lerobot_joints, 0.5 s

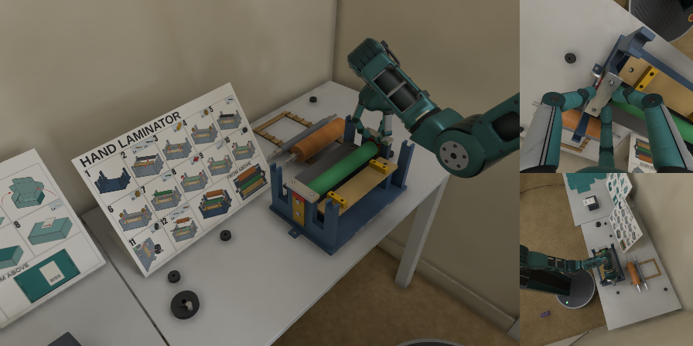R joints -8 25 88 -42 -101 -112, 530 -18 140, 1 -3 -100, -29 96 -3, 25, tips 0 -27 152, 16 9 150, -16 9 150. Torso joints 739. Base. Camera -54 528 695, 70 -27 -66, -41 -91 -7
{"j1.pos": -7.6, "j2.pos": 25.2, "j3.pos": 87.5, "j4.pos": -42.2, "j5.pos": -101.0, "j6.pos": -112.4, "grip.pos": 17, "thumb_x.pos": 0.0, "thumb_y.pos": -26.6, "thumb_z.pos": 152.2, "index_x.pos": 15.9, "index_y.pos": 9.2, "index_z.pos": 149.7, "middle_x.pos": -15.7, "middle_y.pos": 9.1, "middle_z.pos": 149.8, "t1.pos": 739.1, "forward.pos": 0.0, "left.pos": 0.0, "turn_left.pos": 0.0}

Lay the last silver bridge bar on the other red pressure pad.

{"j1.pos": -7.6, "j2.pos": 25.2, "j3.pos": 87.6, "j4.pos": -42.2, "j5.pos": -101.0, "j6.pos": -112.3, "grip.pos": 33, "thumb_x.pos": 0.0, "thumb_y.pos": -31.6, "thumb_z.pos": 152.8, "index_x.pos": 28.1, "index_y.pos": 15.9, "index_z.pos": 152.9, "middle_x.pos": -28.1, "middle_y.pos": 15.9, "middle_z.pos": 153.1, "t1.pos": 739.1, "forward.pos": -0.1, "left.pos": 0.0, "turn_left.pos": 0.0}
